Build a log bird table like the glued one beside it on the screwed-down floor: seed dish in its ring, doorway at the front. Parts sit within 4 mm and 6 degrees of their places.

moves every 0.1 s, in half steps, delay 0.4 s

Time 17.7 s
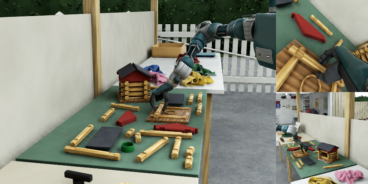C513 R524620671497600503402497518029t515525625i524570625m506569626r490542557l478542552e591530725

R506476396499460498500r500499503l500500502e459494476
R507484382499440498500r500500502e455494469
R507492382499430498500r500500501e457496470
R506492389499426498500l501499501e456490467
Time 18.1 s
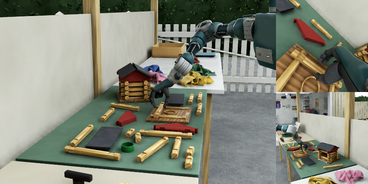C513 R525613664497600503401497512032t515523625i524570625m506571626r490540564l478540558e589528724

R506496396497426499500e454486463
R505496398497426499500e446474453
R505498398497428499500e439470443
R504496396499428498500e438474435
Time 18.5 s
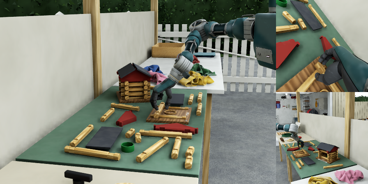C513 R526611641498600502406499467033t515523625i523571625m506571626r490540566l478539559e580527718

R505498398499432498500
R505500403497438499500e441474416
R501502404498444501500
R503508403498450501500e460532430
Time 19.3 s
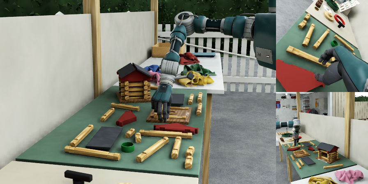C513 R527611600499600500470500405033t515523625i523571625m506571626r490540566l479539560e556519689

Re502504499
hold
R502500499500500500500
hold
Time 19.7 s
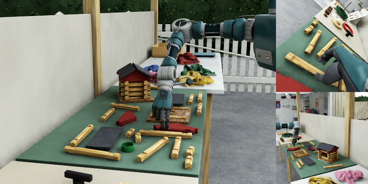C513 R527615592500600500479500402033t515523625i523570625m506571626r490540566l479539560e554525683

hold
R504498498
R505508502500498500500
R507524512
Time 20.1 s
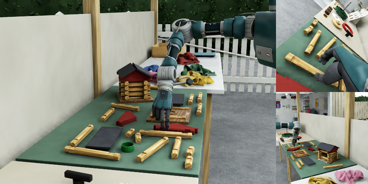C513 R527616592500600500479500402033t515523625i523570625m506571626r490540566l479539560e554526683

R506538515500498500500
R505544511
R503536503
hold
R503502497
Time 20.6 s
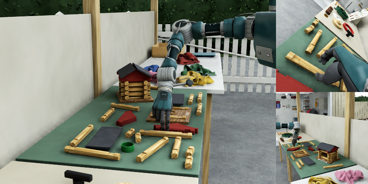C513 R528619594500600500480500402033t515523625i523570625m506571626r490540566l479539560e555529685

hold
hold
hold
Rt500504500i500497500m500496500
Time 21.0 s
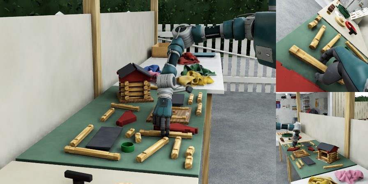C513 R528624595500600500480500402033t515523625i523571625m506571626r490540566l479539560e555532684

Rt500506500i500495500m500494500
Rt499506500i500495500m500494500
Rt499505500i500495500m500494500
Rt500505500i500495500m500494500
Rt500500499i500495500m500499500
Rt500505498i500498499m500497498
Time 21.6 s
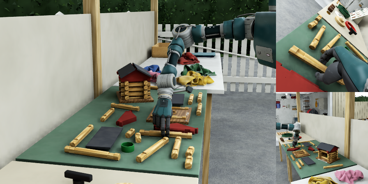C513 R528624595500600500480500402024t516527625i523567625m506566626r490540566l479539560e555532684

Rt501514496i499496498m499494497r500500498l500501498
Rt502521494i499493497m499491496r500500497l500500497
Rt502522493i499491497m499490496r500500497l501500497
Rr500500497l501500497
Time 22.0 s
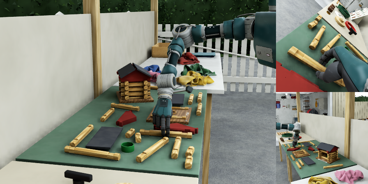C513 R528624595500600500480500402020t515528625i524562626m507563626r490540566l479539560e555532684

Rt502520493r500500497
R504496498r500500497l500500498
R504480498r500500497l500500498
R503460503500502500500e500470511
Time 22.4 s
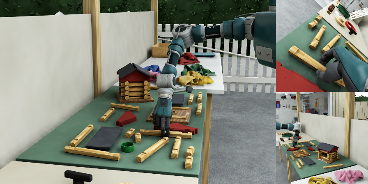C513 R528624595500600500480500402017t515531624i524563625m506563625r490540563l479539557e555532684

R512444523500516500500i498490497m500489496r500501497l500501498e508448529
R524444546500532500500e527460558
R530458557501546497500e546506583
R528478557501556497500i499490497r499501499l500501499e557548585
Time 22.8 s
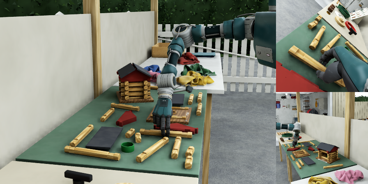C513 R528622595500600500480500402017t515531624i524563625m506563625r491540559l479539554e555529685

R524492557501564497500e557554574
R521490556502570499500
R524496557502576499500t501520493r500501499l500501499
R522494558503578501500
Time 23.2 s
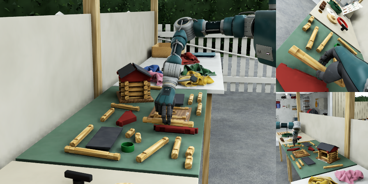C513 R532613604500600500457500410017t515531624i523563625m506563626r491541557l479540552e563529700

R523496560500580500500
R524498562500578500500e524520516
R525502565502578499500e518516512
R528502571504578498500e515514511
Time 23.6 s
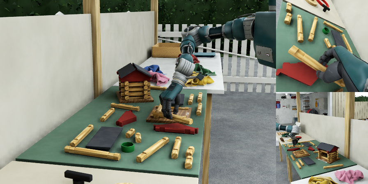C513 R536611617500600500419500442017t515531624i524563625m506563626r490542556l478542551e573537710

R536502585502568499500e533506527
R540502605502544499500e565482557
R545506618502520499500e594462575
R546510620502506499500
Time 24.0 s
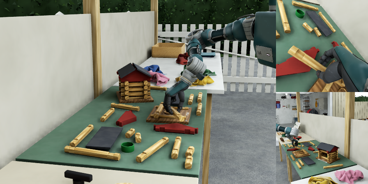C513 R540611630500600499400500493017t515531624i524563625m506563626r490542556l478542551e578541713

R540516600
R528522566
R514522533
R506514510
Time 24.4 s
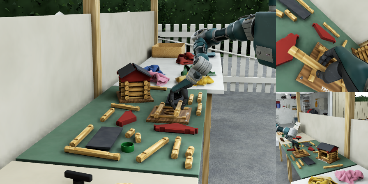C513 R548611652499600499402499521017t515531624i524563625m506563626r490542556l478542551e595536726

R503504501
hold
hold
R502500499
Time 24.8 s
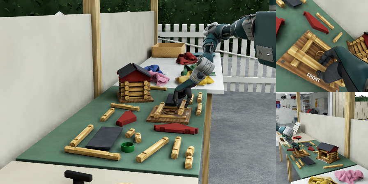C513 R552616664499600500402500521017t515531624i524563625m506563626r490542556l478542551e604532731

R497502499503500503500
R496504500504500505500
R496506500504500505500
R498508501
R500510500501498502500
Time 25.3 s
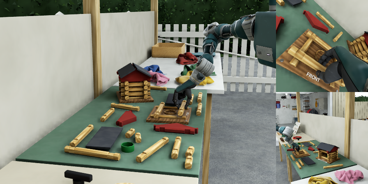C513 R552616665499600500402499521017t515531624i524563625m506563626r490542556l478542551e603532730

R502510499501498502500
R501510497
R501510497
R502510499
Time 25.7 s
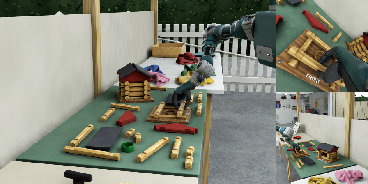C513 R551618665497600502402496520017t515531624i524563625m506563626r490542556l478542551e602534730

R504506498
R504502498
hold
hold
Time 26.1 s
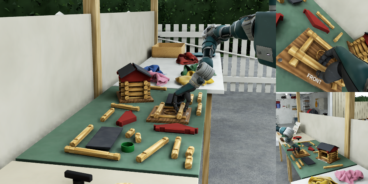C513 R551620665496600502402496520017t515531624i524563625m506563626r490542556l478542551e602535729

R502500499t501511497i499494498m500494497
R502498499t500501500i500499500m500499500
Rt500499500i500501500m500501500
Rt500499500i500502500m500502500
Rt500499500i500502500m500502500
Rt500498500i500503500m500502500
Rt500494500i500506500m500507500r500498502l500499501
R501496497i500504500m500506500r500498506l501498505
R503482497i500503500m500504499r500499505l500498504
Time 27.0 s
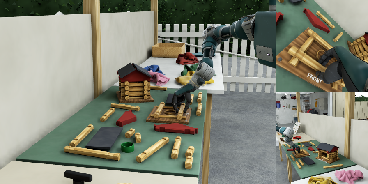C513 R551620665496600502402496520021t515529625i524565625m507565626r490542556l478542551e602535729

R497468497r500500503l501498504
R464462498r500500502l501498503
R425466497r500500502l501499503
R392474495m500499500r500500502e458496483
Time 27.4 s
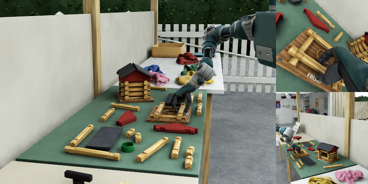C513 R551619665496600502402496520032t515523625i524570625m507571626r490540561l478540555e602534730

R377484497499502498500r500500502e447498477
R371490498r500500502l500500501e443502472
R372494499498500501500r500500502e443504467
R374494499498500501500l500501501
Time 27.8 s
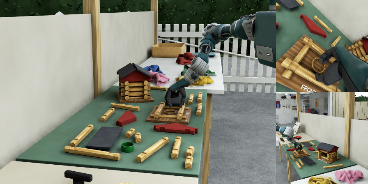C513 R538613665497600502402496520033t515523624i524571625m507571625r490540563l479538558e598533728

R374496499
R372496499500500500500
R373498501500500500500
R373498501e433510433
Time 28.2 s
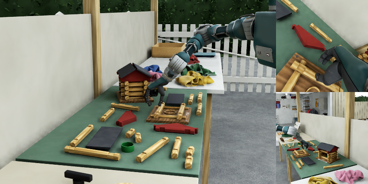C513 R511612664498600501402498520033t515523625i524571625m507570625r490540566l479539559e586534721

R374500501500502500500e433508424
R381502500e434512415
R393510499e440522408
R424518499e457522423
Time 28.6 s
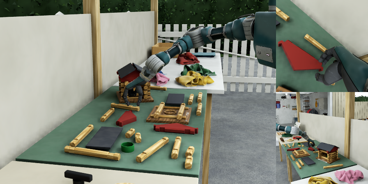C513 R485611664500600500402500520033t515523625i524571625m507570625r490540566l479539559e572536709

R457524501
R486518502
hold
hold
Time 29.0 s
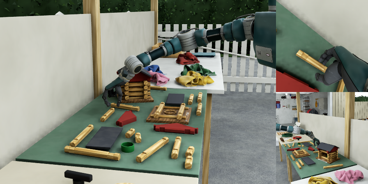C513 R463613664501600500402501521033t515523625i524571625m507570625r490540566l479539559e561539692

hold
hold
hold
hold
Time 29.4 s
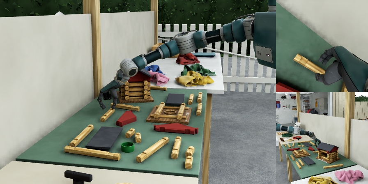C513 R461615664500600500402500521033t515523625i524571625m507570625r490540566l479539559e559540689

hold
R504516494
R503534492
R502544495
R501536497
R504522498
hold
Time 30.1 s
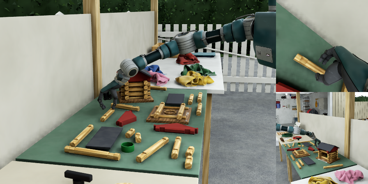C513 R461618663500600500402500521033t515523625i524571625m507570625r490540566l479539559e559543688

hold
R504498498
Rt500503500i500497500m500498500
Rt500506500i500495500m500495500
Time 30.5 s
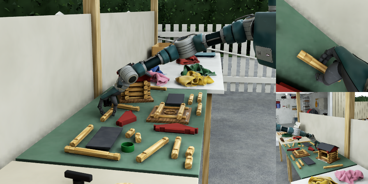C513 R461624663500600500402500521033t515523625i524571625m507570625r490540566l479539559e559546685

Ri500495500
Rt500505500i500495500m500495500
Rt500505500i500495500m500495500
Ri500495500m500495500
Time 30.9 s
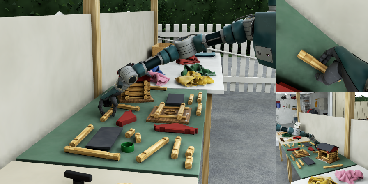C513 R461624663500600500402500521028t515526625i524568625m507568625r490540566l479539559e559546685

Rt500503499i500498499m500499499
Rt501511496i499496498m499496498r500500498l500500499
Rt502519494i499493498m499493497r500500497l500500497
Rt502520493i498491497m499491496r500500497l501500497
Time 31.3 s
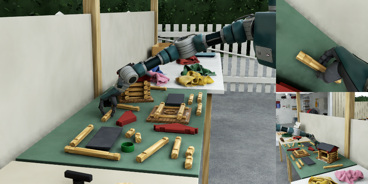C513 R461624663500600500402500521019t515529625i524563626m507563626r490540566l479539559e559546685

Ri498489497r500500497
Rm500490496r500500497l501501498
R504494498r500500497l500500498
R504480498r500500497l500500498
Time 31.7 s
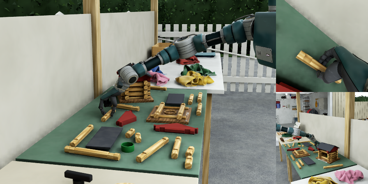C513 R461624663500600500402500521017t515532624i524564625m506564625r490540563l479539557e559546685

R509464496500498500500r500501497l500500498
R537454489500490500500
R571456483500478500500r500501498l500501498e532464577
R600464480500458500500
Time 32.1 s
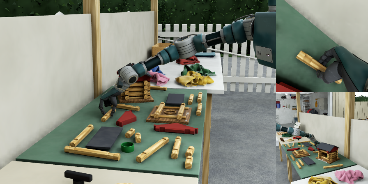C513 R461623663500600500402500521017t515531624i523563625m506563625r490540560l479540554e559545686

R613474474499438498500
R615482474499428498500r499501499l500501499
R606484473497426499500
R600486475498426501500
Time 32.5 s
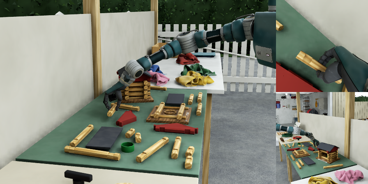C513 R472615661500600500400499506017t515531624i523563625m506563625r490541557l479541552e565538700

R597488477500426500500
R597488477500426500500
R597488477500424500500
R603490476500424500500e532496524
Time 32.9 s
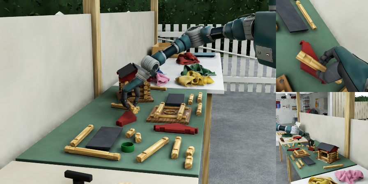C513 R494612656500600500410500457017t515531624i523563625m506563625r490542556l478542551e577534715

R608492474499426498500e531496522
R608496474499434498500e530498520
R600502475499446498500
R575512482499466498500
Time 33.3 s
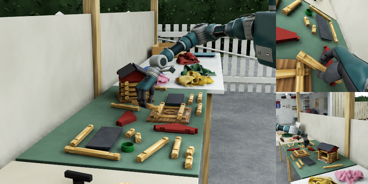C513 R513610652499600501444500417017t515531624i523563625m506563625r490542556l478542551e585532721

R547520487
R523516493
hold
hold
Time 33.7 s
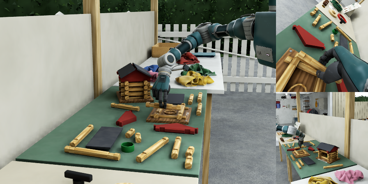C513 R533610648500600500478500402017t515531624i523563625m506563625r490542556l478542551e591531724

R502500499t501518494r500501499
R503502501500498500500
R503504503497496499500
R502508504
R502510504497498499500
